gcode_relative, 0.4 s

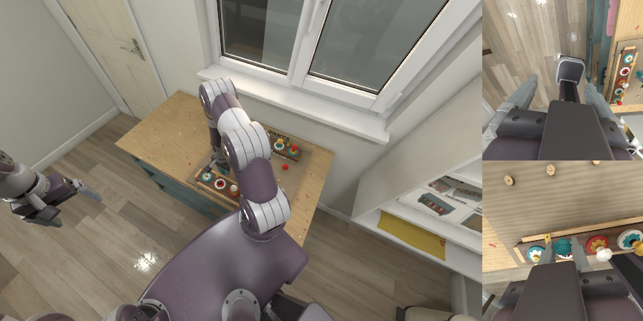R 381 -290 105, 0 0 -100, -95 -30 0, 34. L 415 177 412, 0 0 -100, 0 -100 0, 94. Base. Head -43 57. Camera -6 -48 905, 40 -37 -84, -68 -73 0

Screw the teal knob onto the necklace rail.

T1 G91 G1 X-8.4 Y23.1 Z-3.0 A0.0 B0.0 C0.0 S27.7
